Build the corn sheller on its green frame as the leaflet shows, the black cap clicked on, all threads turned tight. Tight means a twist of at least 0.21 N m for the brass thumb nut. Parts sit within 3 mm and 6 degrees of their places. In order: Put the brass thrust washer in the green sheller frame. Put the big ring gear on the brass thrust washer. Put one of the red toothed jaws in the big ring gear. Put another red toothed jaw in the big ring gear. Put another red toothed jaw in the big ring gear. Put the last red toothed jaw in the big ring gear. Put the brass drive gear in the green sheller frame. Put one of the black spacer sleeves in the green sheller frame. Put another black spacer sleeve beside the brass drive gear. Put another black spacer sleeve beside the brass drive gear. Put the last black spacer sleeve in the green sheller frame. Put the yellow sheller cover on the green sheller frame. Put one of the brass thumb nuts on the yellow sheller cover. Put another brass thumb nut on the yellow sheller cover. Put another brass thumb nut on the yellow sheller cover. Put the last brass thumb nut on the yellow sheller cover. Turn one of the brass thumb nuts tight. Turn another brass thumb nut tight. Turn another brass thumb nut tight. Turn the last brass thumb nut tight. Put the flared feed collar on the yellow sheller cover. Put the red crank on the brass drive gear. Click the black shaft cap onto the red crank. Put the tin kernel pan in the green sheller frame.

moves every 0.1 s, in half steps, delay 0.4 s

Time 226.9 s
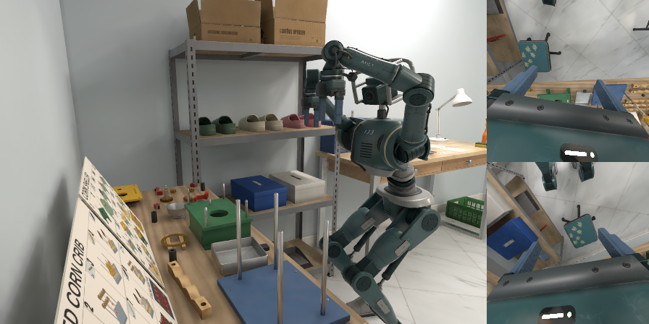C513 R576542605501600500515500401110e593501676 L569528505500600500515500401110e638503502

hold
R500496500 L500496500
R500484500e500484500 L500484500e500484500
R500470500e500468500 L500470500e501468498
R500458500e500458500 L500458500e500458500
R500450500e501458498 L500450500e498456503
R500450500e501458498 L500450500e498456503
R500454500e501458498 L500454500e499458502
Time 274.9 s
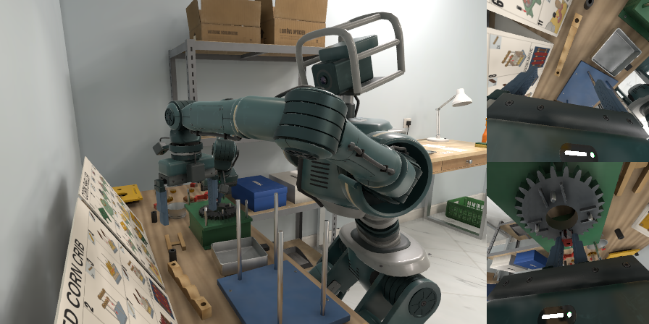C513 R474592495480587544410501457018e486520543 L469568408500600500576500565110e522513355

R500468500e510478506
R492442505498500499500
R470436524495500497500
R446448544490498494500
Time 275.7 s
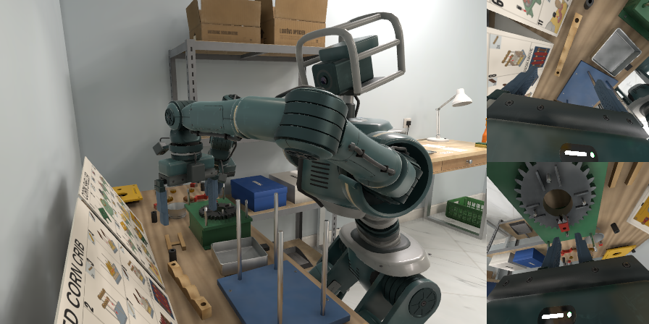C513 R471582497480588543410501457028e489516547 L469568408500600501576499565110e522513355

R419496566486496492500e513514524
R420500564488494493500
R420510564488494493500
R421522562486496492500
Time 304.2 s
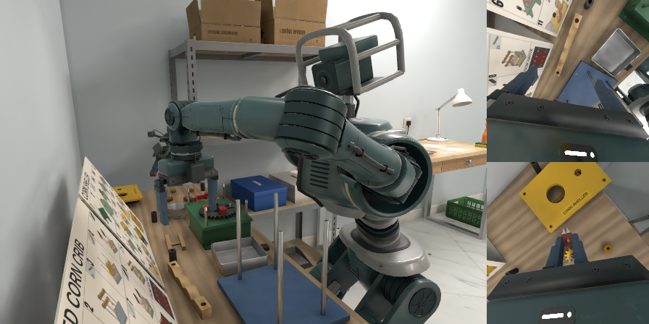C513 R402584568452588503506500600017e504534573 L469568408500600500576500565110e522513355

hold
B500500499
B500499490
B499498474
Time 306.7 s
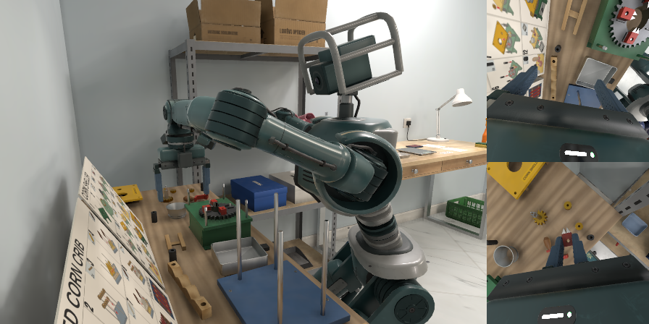C513 R446578585454588509518500598017e545533594 L460568442500600500591499542110e496513376

R545500397498482499500
R545500397498480499500
R545502397498480499500e482486491
R543500396500480500500e473478486
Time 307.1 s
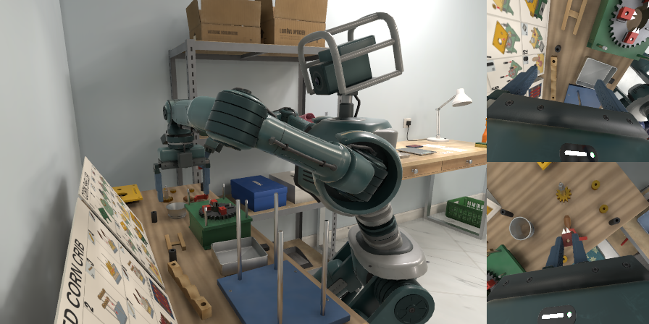C513 R456578562454589502503499600017e548532595 L460568441500600500591499542110e496513376

R542500397500480500500e468476483
R544500398497480501500e466476480
R544500398497480501500
R545500397499480502500
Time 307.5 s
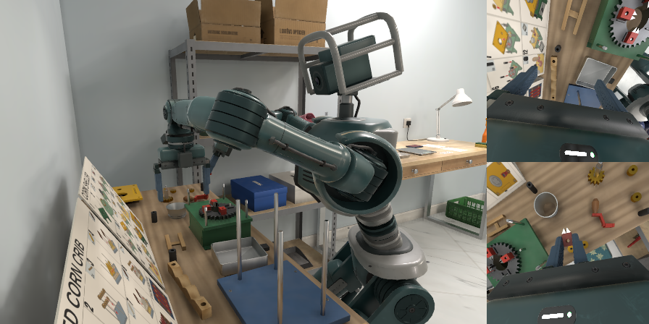C513 R465578540455589495488500599017e545530594 L460568442500600500591500542110e496513376

R544504398499482502500
R543510400499482502500e439472450
R538522413499482502500e444478450
R530530430498486503500
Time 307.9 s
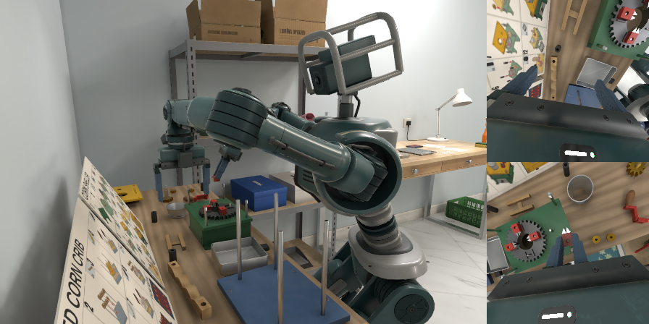C513 R475577517456589488474500596017e537525589 L460568442500600500591500542110e496513376

R516532461499492502500
R504526489
R500514500
hold
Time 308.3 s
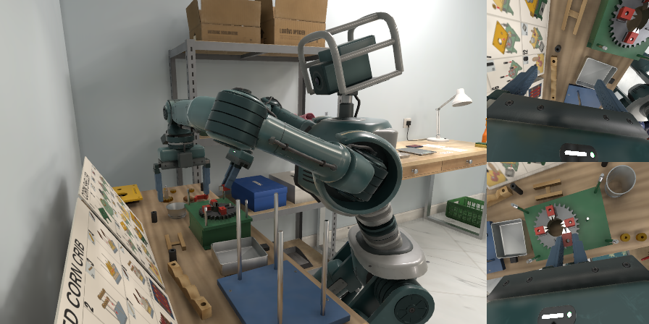C513 R484580496456588482461500592017e524519578 L460569441500600500591500542110e496513376

R500500500
hold
hold
R502504501
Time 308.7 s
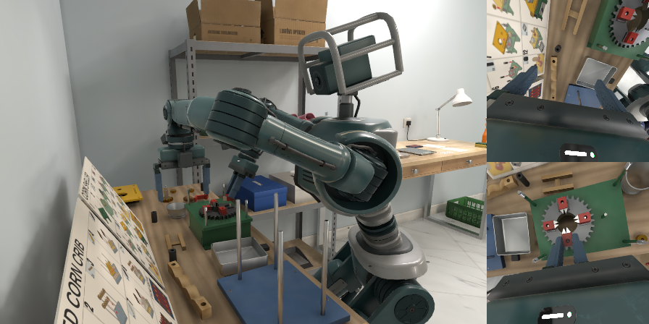C513 R486585490456588479457500590017e519520575 L460568442500600500591500542110e496513376

R502508501498500499500
R499512502
R499514502
R500514500
R500514500
hold
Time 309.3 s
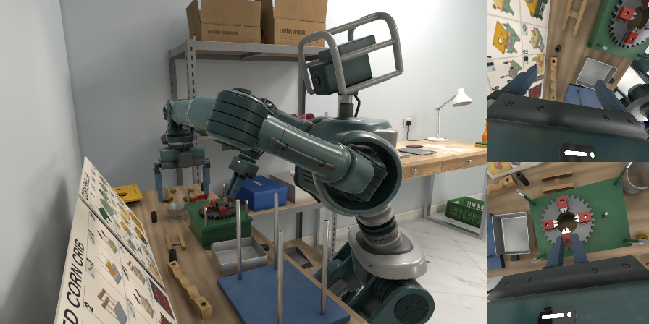C513 R487586491456588479457500591017e519521575 L460568441500600500591500542110e496513376

R500502500
hold
hold
R500504500
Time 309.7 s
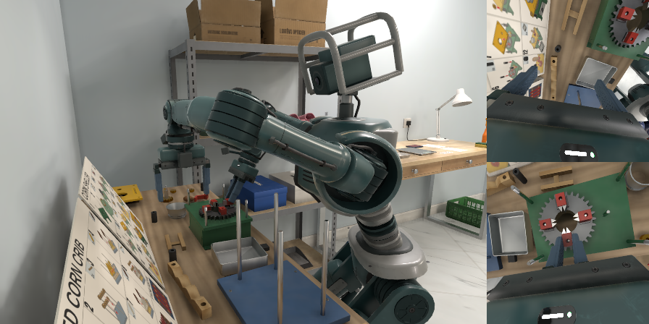C513 R486590491457588479458501591017e518523575 L460568441500600500591500542110e496513376

R500508500
R500510500
R500510500500500500510
hold
hold
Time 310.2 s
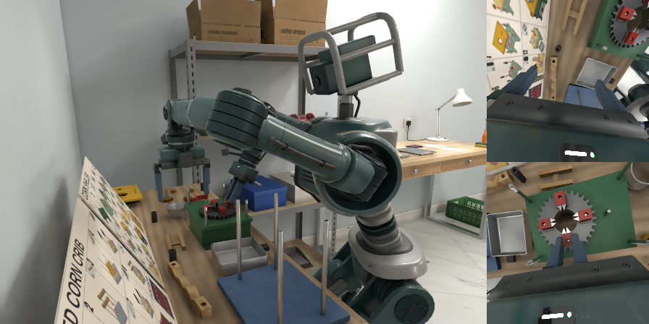C513 R486590491457588479457501591017e518524575 L460568442500600500591500542110e496513376

hold
R500494500
R500470500e510476499
R499444502
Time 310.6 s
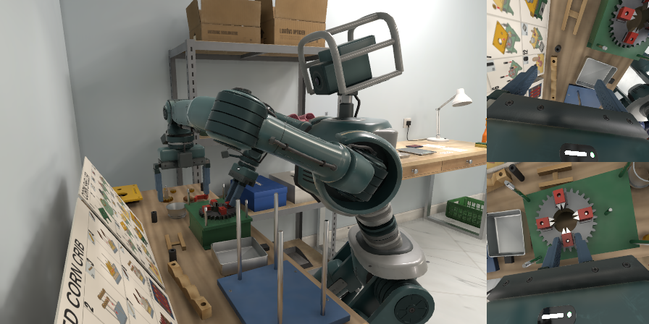C513 R486592491457588479458501591027e517525575 L460568442500600500591500542110e496513376

R487432513
R472436532501498498500
R451466550502498497500
R436496564502498497503
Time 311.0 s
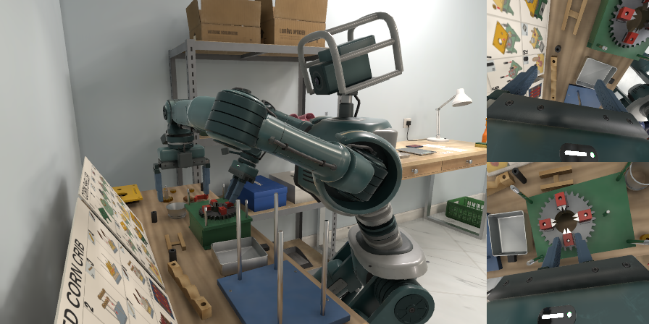C513 R486588491457588479458501591027e518523575 L459568442500600500591500542110e496513376

R432514571502498497500
R430516575502498497500e523522523
R433516574504498498500
R430514575504496498500
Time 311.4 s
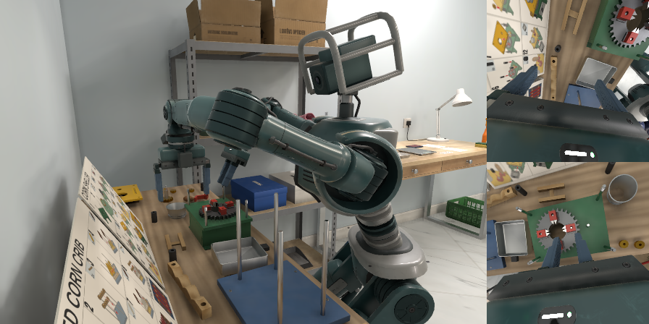C513 R479577499458589479457501590028e526520580 L460568441500600500591500542110e496513376

R430516575502496497500
R432516571502498497500
R431514573504498498500
R431514573504498498500
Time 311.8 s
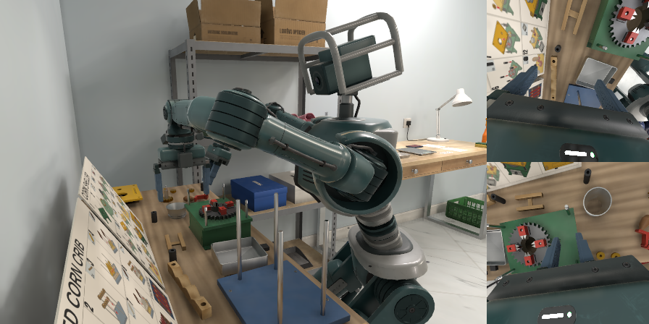C513 R463581515461590480455500589030e530525585 L460568441500600500591500542110e496513376

R431514573502498497500
R429514572502496497500e472504481
R430514570504496498500e465508477
R431514573504498498500e463512473
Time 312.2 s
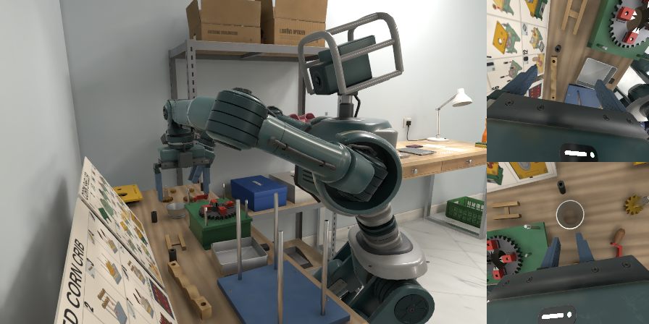C513 R448584531464591481453500588030e530530586 L460568441500600500591500542110e496513376

R431516573504498498500
R431514573504498498500
R438512565
R445512558501498498500
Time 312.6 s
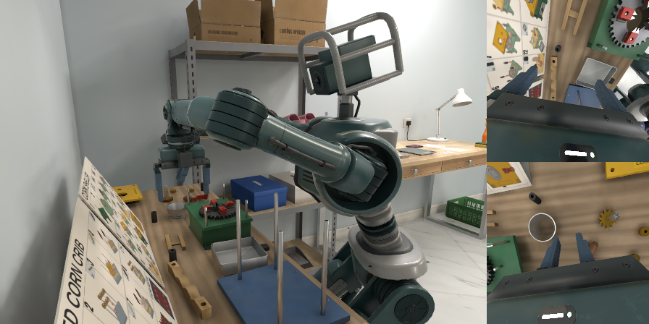C513 R433588547468593481451501587030e523532582 L460568442500600500591500542110e496513376

R460506539
R478504522503500499500
R491502511
hold
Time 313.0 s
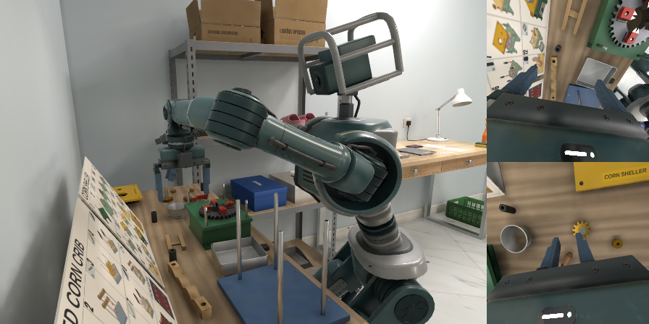C513 R419591562470594482449501586030e512536573 L460568442500600500591500542110e496513376

hold
hold
hold
R496516502
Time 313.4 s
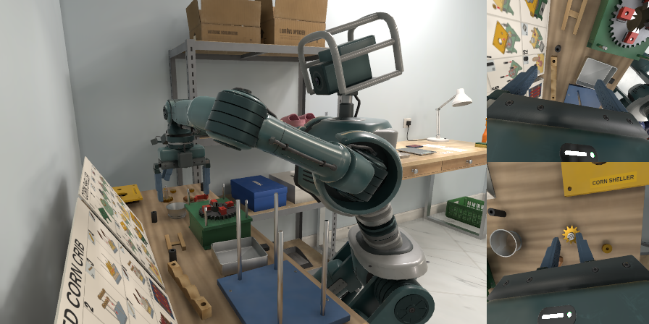C513 R415592567471594482449501586030e505539564 L460568442500600500591500542110e496513376

R493536503
R495546501
R498544499
R501544498
R500544500
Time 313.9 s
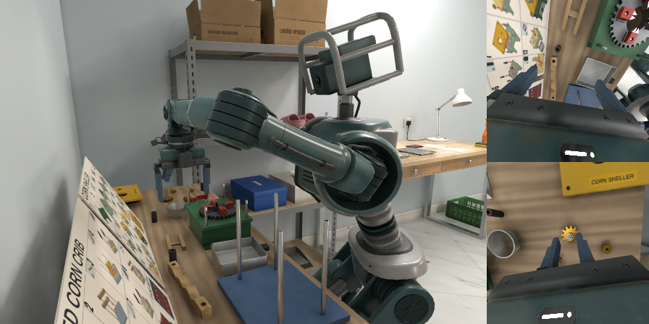C513 R415594567471594482449501586030e505540564 L460568441500600500591500542110e496513376

R500538500
R500528500
R500514500
hold
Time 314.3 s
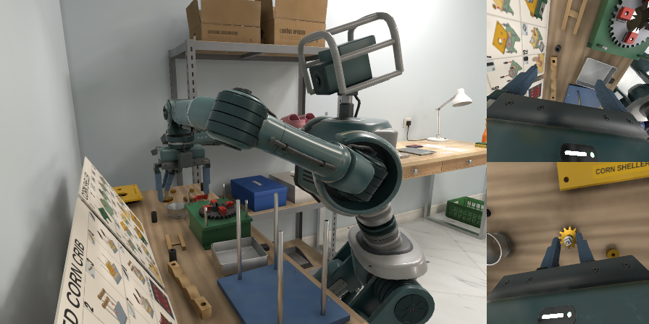C513 R415604567471594482449501586030e504545563 L460568442500600500591500542110e496513376

hold
R500500500500500500470
hold
hold
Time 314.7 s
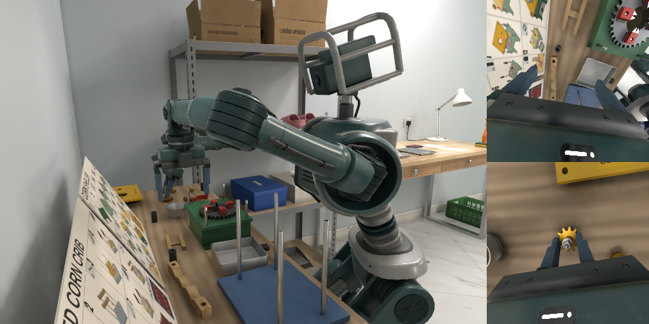C513 R414609567471594482449500586030e503548562 L460568442500600500591500542110e496513376

hold
hold
hold
hold
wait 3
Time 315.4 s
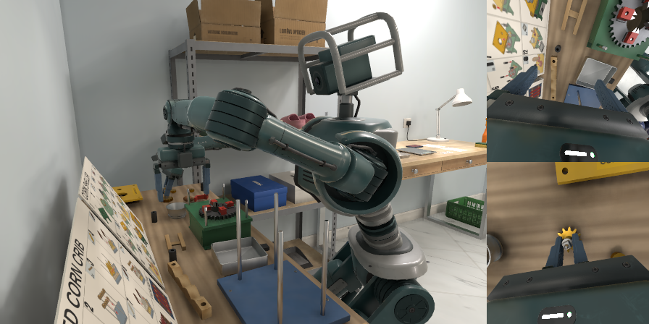C513 R414609567471594482449501586017e503548562 L460568442500600500591500542110e496513376

R504472498
R508448491500502500500
R520446477500506500500
R535464460500508500500
R546472450500508500500
R555472439500510500500
R561470429498512499500
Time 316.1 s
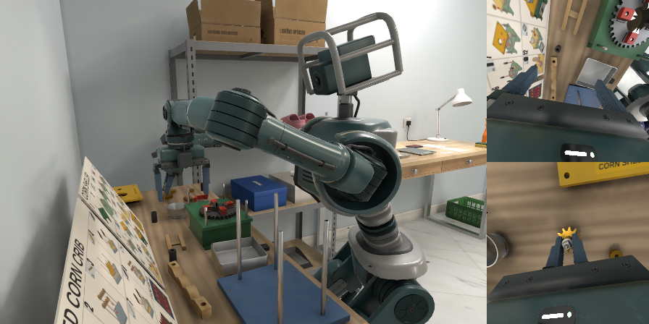C513 R415604566471594483449500586017e505545565 L459569442500600500591499542110e496513376

R566470425498512499500e537460527
R566472425498512499500e530466520
R566472425498512499500e524472514
R565470427500512500500e516470505
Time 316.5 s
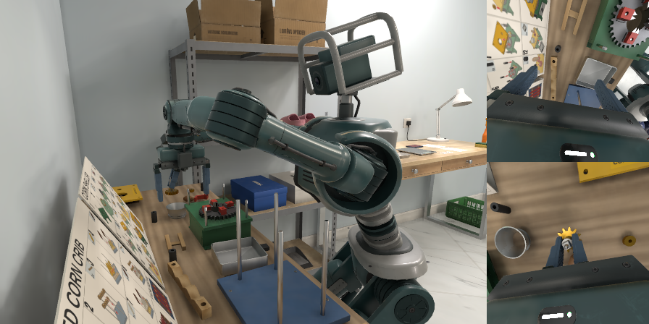C513 R424597556470594486456499590017e515537576 L459568442500600500591499542110e496513376

R564470428501512498500
R565470427498512499500
R565470427498512499500
R565470427500514500500
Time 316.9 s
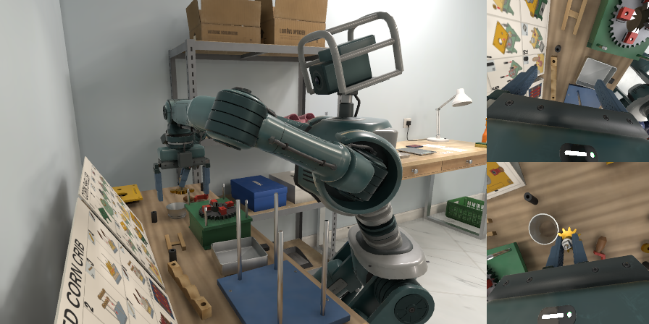C513 R438591540468594488464500593017e522530581 L460568442500600500591499542110e496513376

R563470426500514500500
R561476429500512500500
R553490438498510499500
R541504455498508499500
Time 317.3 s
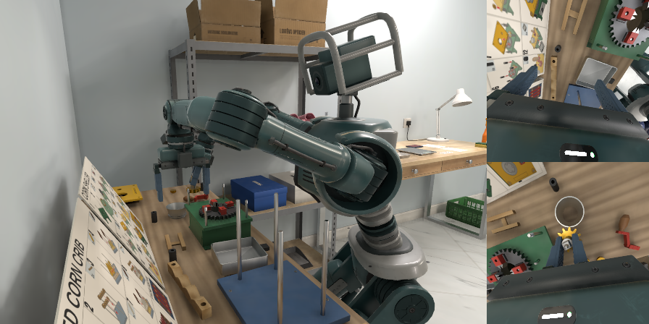C513 R453584524467594491473500596017e524524581 L460568442500600500591499542110e496513376

R520514477e491492488
R507516492e496496495
R501510498
R500504500
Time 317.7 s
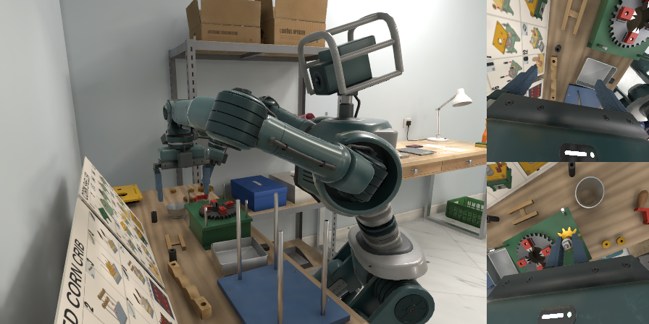C513 R465580509466594494482500598017e522518576 L460568441500600500591500542110e496513376

hold
hold
hold
R500502500500502500500
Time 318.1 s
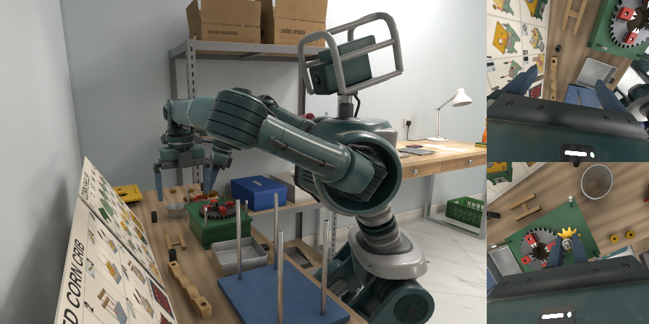C513 R468583506467594495484500599017e520517575 L459568442500600500591500542110e496513376

R499506502
R500510500502502501500
R500512500
R500514500
R502516501
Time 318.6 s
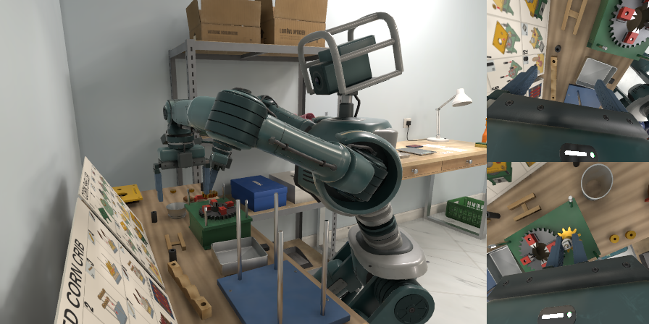C513 R468583506466594495485500599017e520518574 L460568442500600500591500542110e496513376

R500516500
R500514500
R500508500
hold
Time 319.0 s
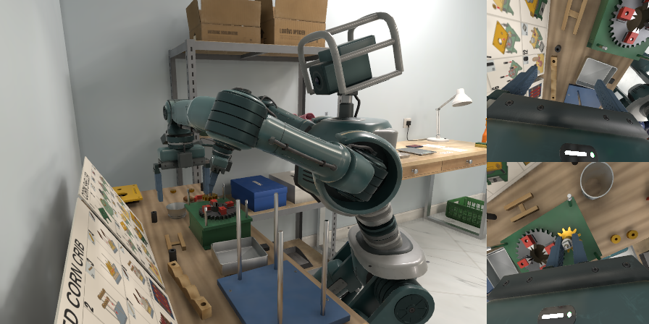C513 R468586506466594496486499599017e519519574 L460568441500600500591500542110e496513376

hold
R500502500 L491528499500500500460
R500506500 L479560499500500500460
R500510500 L469584498500500500460
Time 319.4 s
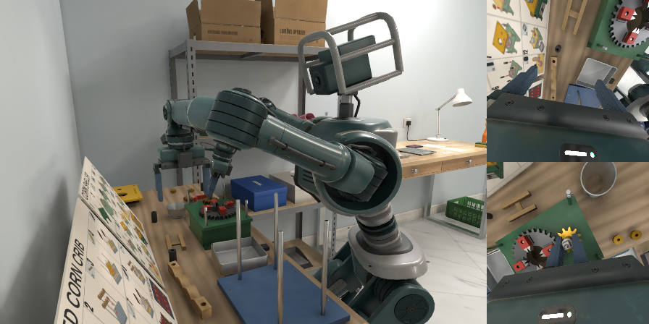C513 R468589506466594496486499599017e519520574 L459568442500600500591500542110e496513376

R500510500500500500511 L467592497499502502460
L470590496499502502460
L472580497500500500460
L480554498500500500461
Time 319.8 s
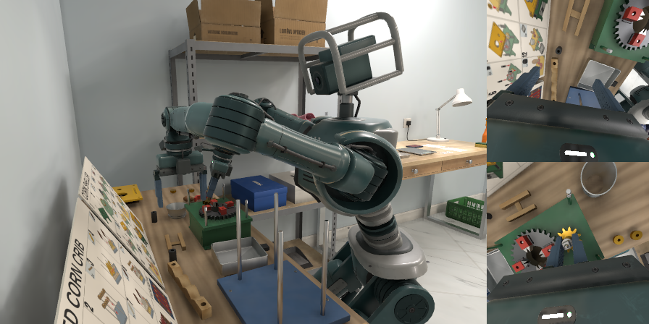C513 R468590506466594496486499599017e519520574 L457575441501600500591499542097e495516376

R502498501 L488532500
R502474501 Le500496504
R500448500 L500504500
R500424500
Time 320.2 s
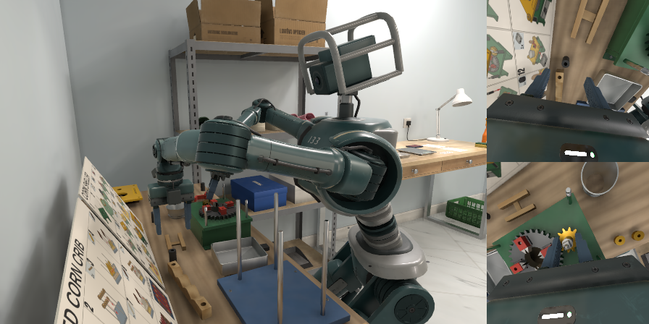C513 R468591506466594496486499599028e518521574 L451592441500600500591500541066e490525378

R501414503e522464502
R500416519e531470511
R500430539e537486524
R498460566e545506538
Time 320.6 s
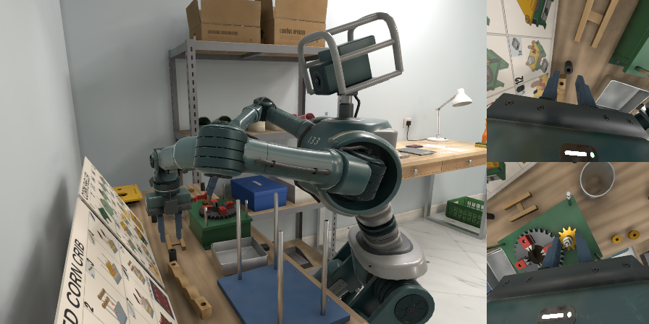C513 R468586506466594496486499599028e520519574 L449598441500600500591500541031e489526380

R498494585
R497524587
R499546576
R500552556
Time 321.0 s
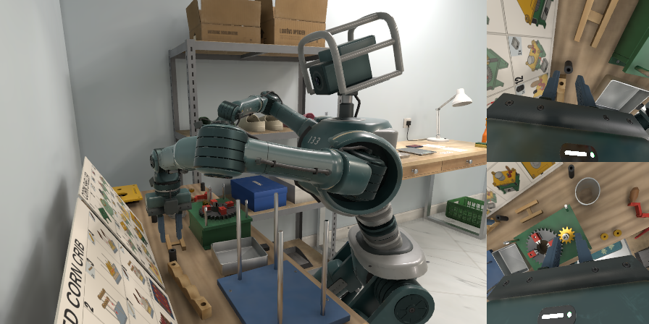C513 R468568510466594496486499599028e526513577 L449598441500600500591500541031e490526380

R501546538
R499526521
R499508506
hold
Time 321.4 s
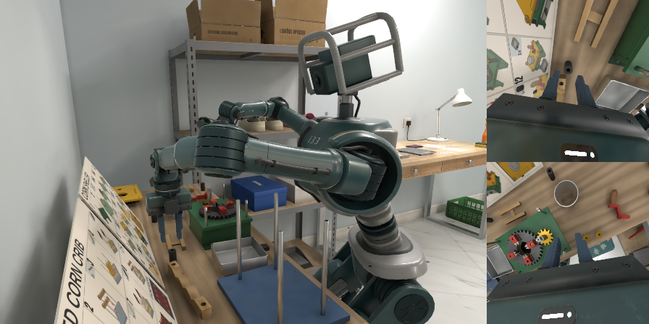C513 R468572528466594495486500599028e536521587 L449598441500600500591500541031e490526380

hold
hold
L501520503
L501540503
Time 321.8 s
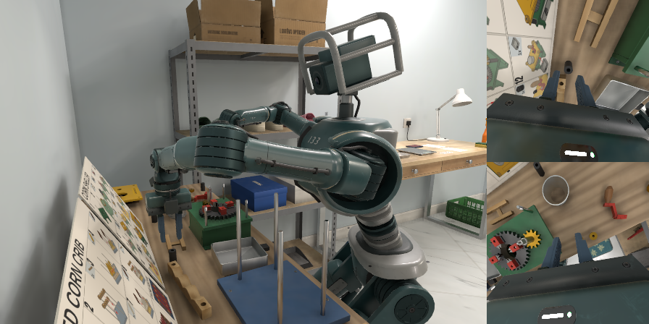C513 R468578533466594496486499599028e539525590 L449598441500600500591500541031e490526380

L499550502499500502500
L500546500
L502538501
L500530500
L500518500
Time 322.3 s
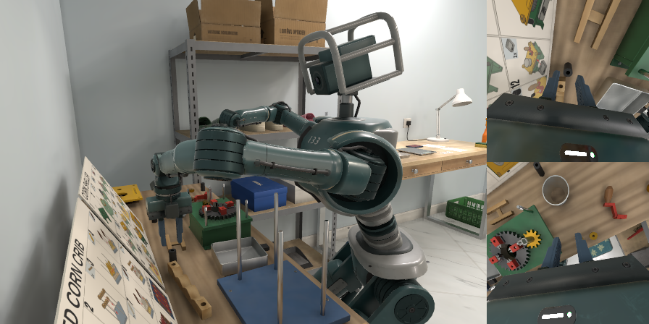C513 R468578533466594496486499599028e539525590 L449602441500600500591500541031e489528380

hold
hold
L500498500500500500468
hold
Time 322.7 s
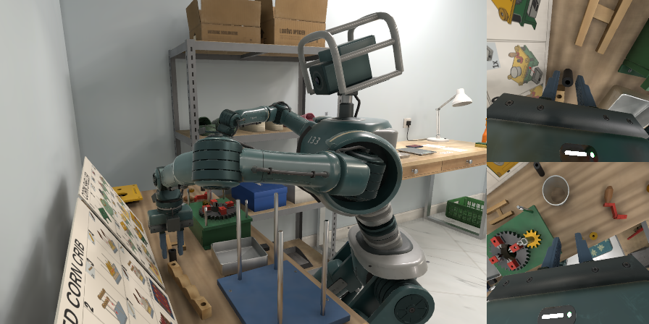C513 R468578533466594496486499599028e539525590 L449611441499600499591501541031e488532381

hold
hold
hold
hold
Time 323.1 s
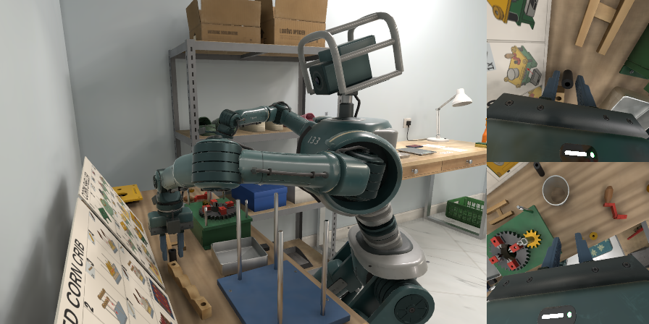C513 R468578533466594496486499599028e539525590 L449612441499600499591501541028e487533381

L502470501
L505438503
L520416514
L534410525
L543406530500498500500
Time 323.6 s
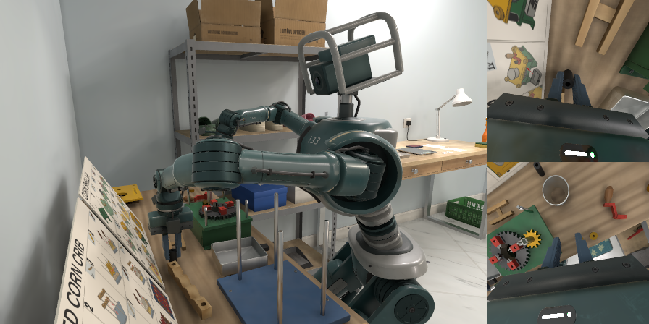C513 R468578533466594496486499599028e539525590 L449612441499600499591501541019e488533381

L546410532e515450506
L551418535e515448514
L561426543
L569442548
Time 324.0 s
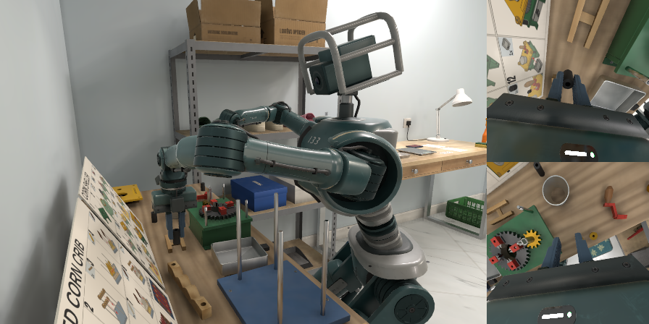C513 R468578533466594496486499599028e539525590 L453595444499600499591501541019e490525380

R500500500 L577458555
L582476558
L585490560
L585498560
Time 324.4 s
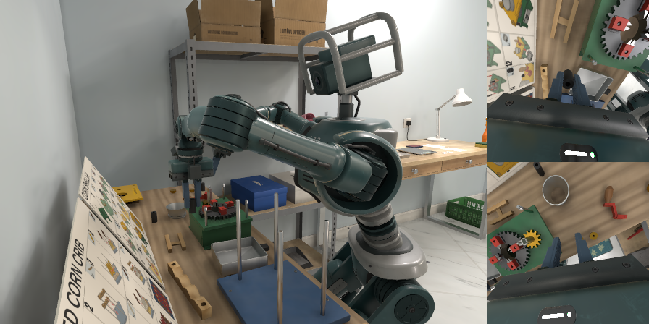C513 R468578533466594496486499599028e539525590 L465577452499600500591501542019e493514383

L584502559501498498500
L572512552e504480556
L559522542
L532524524500500500500
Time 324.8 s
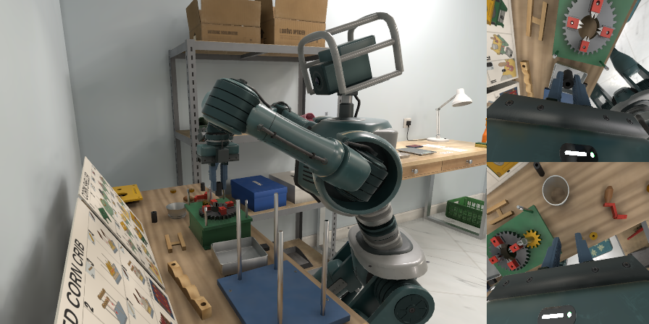C513 R468578533466594496486499599028e539525590 L483570465499600499591502542019e494508391

L509522508
L500514500
hold
hold
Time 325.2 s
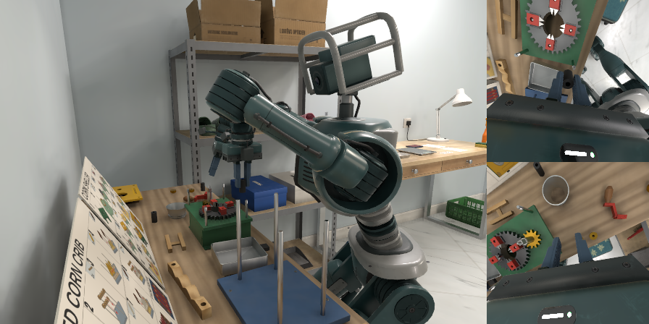C513 R468578533466594496486499599028e539525590 L499573476499600499591501542019e494504403

hold
hold
hold
L500504500
L500508500501500498500
